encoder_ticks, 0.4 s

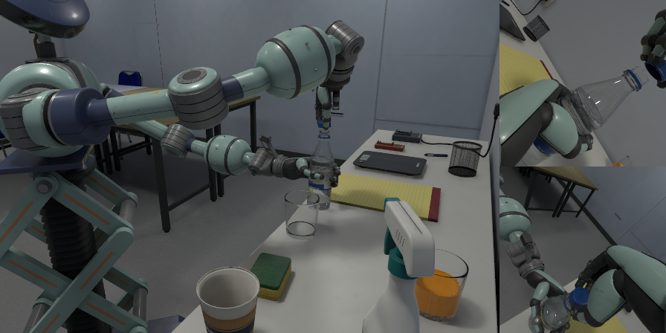R joints 97 27 -71 41 109 -88 -56, 692 -212 238, 1 0 -100, 28 96 1, 23, tips 15 28 124, 24 66 125, 6 66 124, -10 43 56. L joints 57 -5 -62 52 11 -1 125, 691 -236 104, 8 -100 0, -100 -8 2, 23, tips 16 -34 122, 21 -79 125, 4 -65 122, -13 -72 120. Torso joints 325. Camera 307 -1018 451, 22 91 -35, 97 -24 -2
3152,2350,1241,2509,3283,1049,1406,23,15,28,124,24,66,125,6,66,124,-10,43,56,2693,1988,1340,2640,2175,2037,3469,23,16,-34,122,21,-79,125,4,-65,122,-13,-72,120,325

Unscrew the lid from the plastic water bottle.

3157,2530,1198,2782,3259,1159,1665,8,17,43,120,22,58,123,6,60,122,-10,43,55,2692,1986,1339,2636,2175,2038,3470,8,16,-46,119,21,-74,125,4,-62,121,-13,-71,120,325
